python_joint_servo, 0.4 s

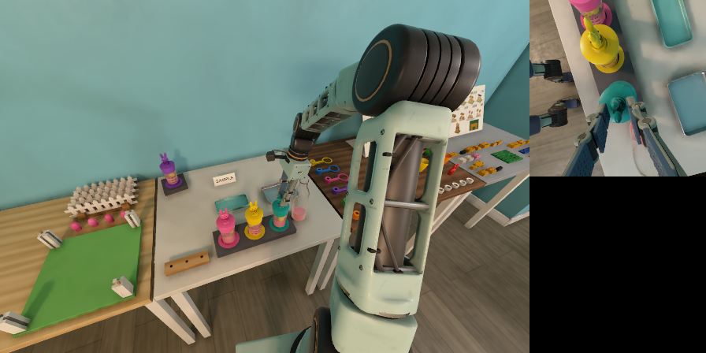R joints 24 30 19 104 2 50 -107, 502 -22 183, -3 20 -98, 99 15 0, 29. Torso joints 376. Base. Camera 3 122 740, 74 -12 -66, -16 -99 0
arm.servo_j([0.422, 0.529, 0.334, 1.808, 0.037, 0.881, -1.869])
arm.gripper.move(0.029)
torso.move(0.376)
base.move(0.000, 0.000, 0.000)

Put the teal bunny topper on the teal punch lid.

arm.servo_j([0.430, 0.482, 0.344, 1.783, 0.047, 0.950, -1.866])
